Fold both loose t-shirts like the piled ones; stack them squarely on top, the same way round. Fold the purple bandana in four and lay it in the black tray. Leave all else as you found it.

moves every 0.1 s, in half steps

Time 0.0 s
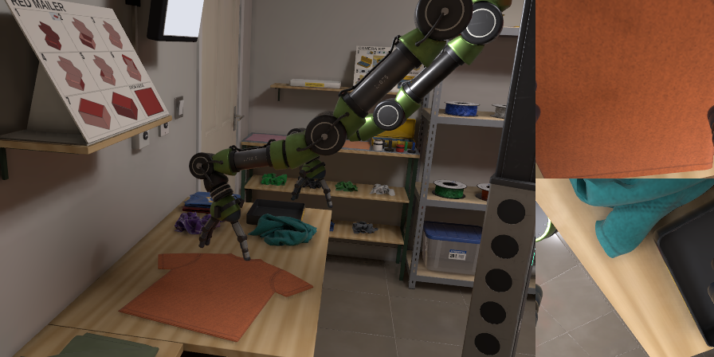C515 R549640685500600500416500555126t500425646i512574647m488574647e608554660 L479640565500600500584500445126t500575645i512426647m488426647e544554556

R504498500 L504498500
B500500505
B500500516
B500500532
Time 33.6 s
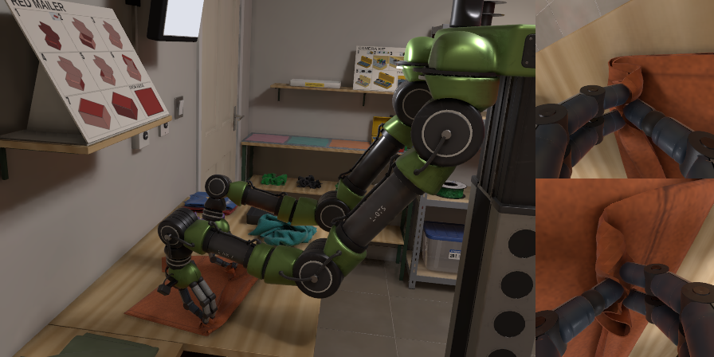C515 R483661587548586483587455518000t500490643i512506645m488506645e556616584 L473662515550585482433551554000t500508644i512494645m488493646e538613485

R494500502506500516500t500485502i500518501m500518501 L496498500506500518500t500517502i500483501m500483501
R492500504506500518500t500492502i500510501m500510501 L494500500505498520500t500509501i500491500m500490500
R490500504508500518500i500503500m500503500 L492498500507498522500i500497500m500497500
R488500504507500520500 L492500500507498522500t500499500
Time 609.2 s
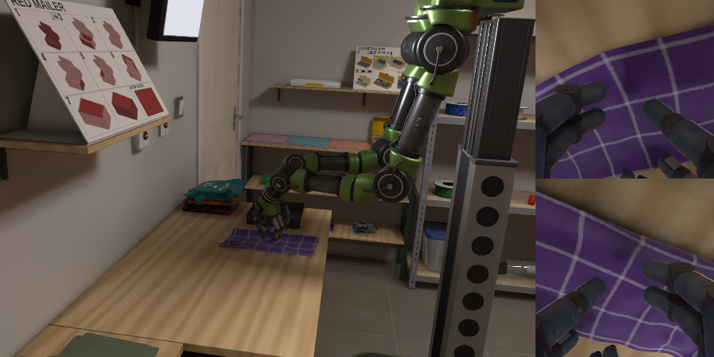C515 R515660661504599489595500531028t500477645i512522647m488522647e615592683 L510660639507599509419500559028t500523646i512478647m488478647e597592586

R504528502 L504528502
R504524500 L504526502
R502520500 L504520500
R502516500 L502516500
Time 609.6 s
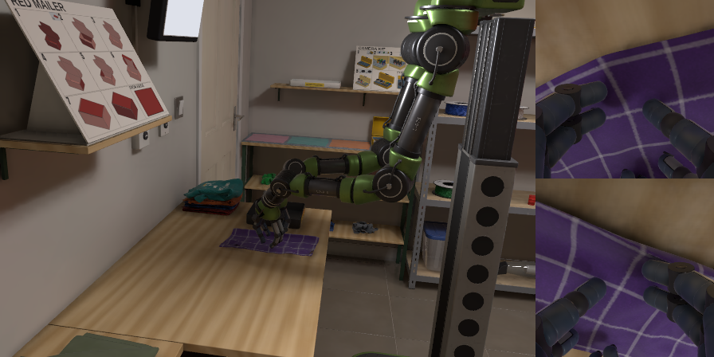C515 R515664661504599489595500531028t500477645i512522647m488522647e614592683 L510664640507599510419500559028t500523646i512478647m488478647e597592586

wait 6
Ri500501500
R502500498
hold
hold
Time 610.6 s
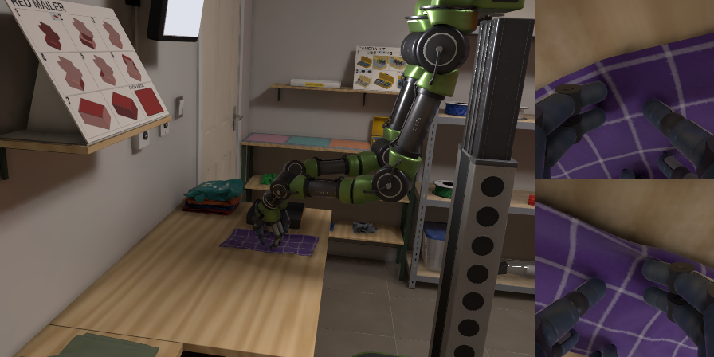C515 R515665661504599489595500531028t500477645i512522646m488522647e614592683 L510665640507599510419500559028t500523646i512478647m488478647e597592586

R502502500 L502500500
R502504500 L502504500
R502506500 L502506500
R500506500 L502508500
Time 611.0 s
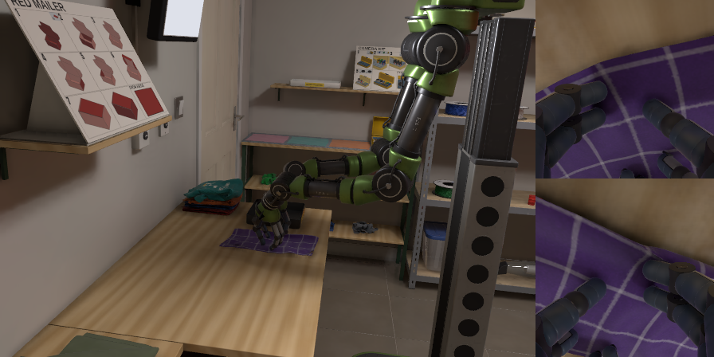C515 R515665661504599489595500531028t500477645i512522646m488522647e614592683 L510665640507599510419500559028t500523646i512478647m488478647e596592586

R500506500 L502508500
L502510502
hold
R502502500i500500501
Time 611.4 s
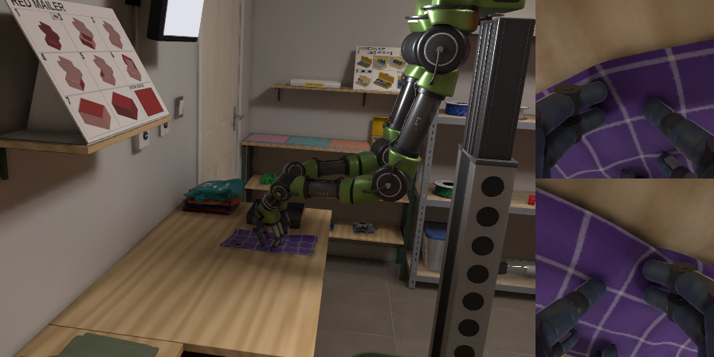C515 R515666661503599489595500531028t500477645i512522646m488522647e614592683 L510666640506599509419500559028t500523646i512478646m488478647e596592587

L504508500i500500501
Ri500500501
Li500500502
hold
Li500499502
Rt500505500i500494500m500494500 Lt500494500i500503501m500505500
R502504498 L502506500i500504501
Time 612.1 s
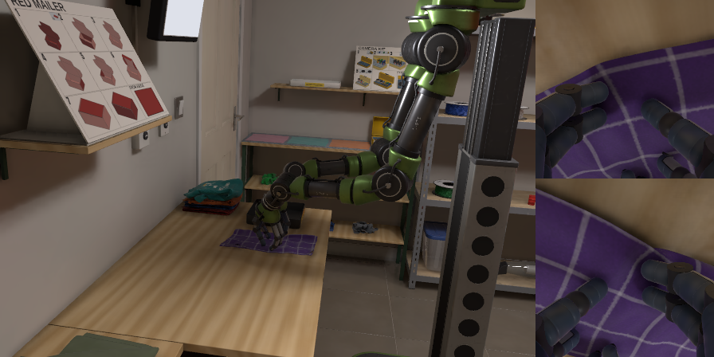C515 R515666661504599489595500531023t500479645i512520647m488519647e614592683 L510666640506599509419500559023t500520646i512480646m488480647e596592587

Rt500505500m500494500 Lt500494500i500499501m500505500
R502506498t500505500i500495500m500494499 Lt500494500m500505500
Rt500505500i500495500m500494499 Lt500494500m500505500
Rt500505500m500494500 Lt500494500m500505500
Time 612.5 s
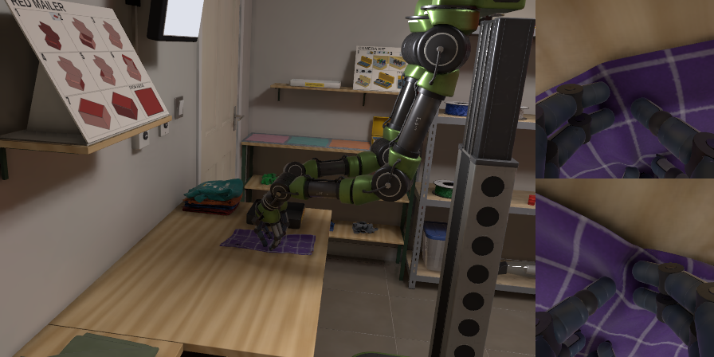C515 R515666661503599489595500531011t500485646i512514646m488512646e614592683 L510666640506599509419500559013t500513646i512480646m488486647e596592587

Rt500505500i500496500m500495500 Lt500494500m500505500
Rt500505500i500496501m500495500 Lt500494500m500505500
R502506500t500505500m500494500 Lt500494500m500506500
Rt500506500i500496501m500494500 Lt500493499m500506500
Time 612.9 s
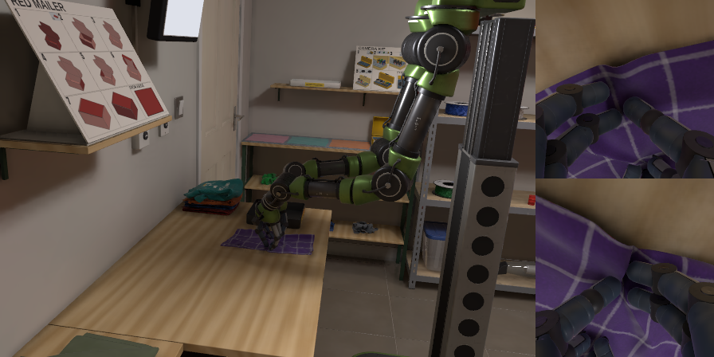C515 R515666661503599489595500531003t500489646i512510647m488509647e614592683 L510666640506599510419500559004t500507646i512480646m488492647e596592587

Rt500506499i500495500m500494499 Lt500493499m500506500
Rt500501499i500495500m500497499 Lt500495499m500506500
R502506502t500502499i500499500m500497499 Lt500497499i500499501m500502499
Rt500511495i500494497m500491496 Lt500489495i500507499m500508496
Rt500519491i500488494m500485493 L504508496t500481489i500513496m500514492
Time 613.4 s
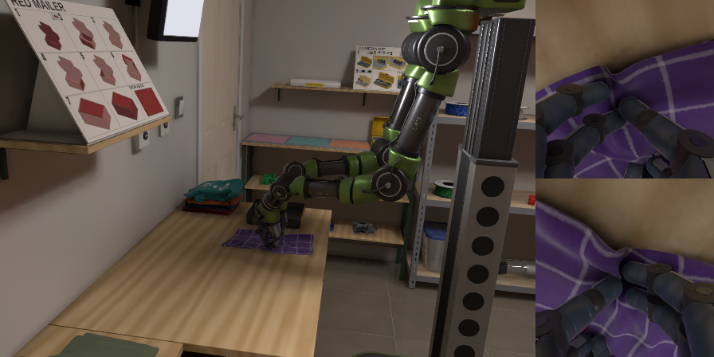C515 R515666661503599489595500531000t500490646i512507646m488507647e613592683 L510666640506599510419499559000t500504646i512481646m488496647e596592587

Rt500525487i500483492m500481490 Lt500477485i500516494m500518490
Lt500481488i500512496
R504506500t500520489 L502504500
Rm500487493 Li500507498
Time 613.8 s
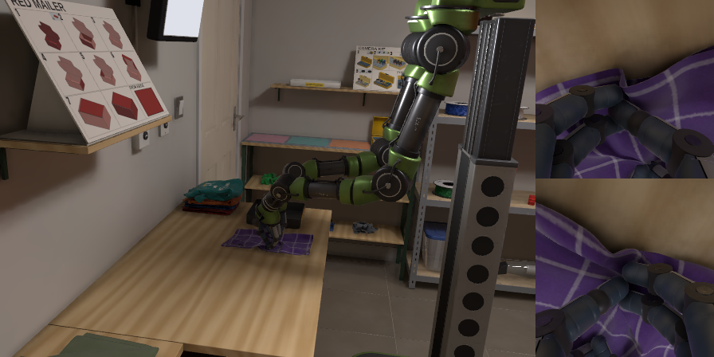C515 R515666661503599489595500531000t500494644i512507646m488501645e613592683 L510667640506599510419500559000t500496642i512490643m488497646e596592587

Lm500516492
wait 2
R504502500 L502500500
R504498500 L502496500
R504492500 L502488500
R504484502i500484492 L502480500
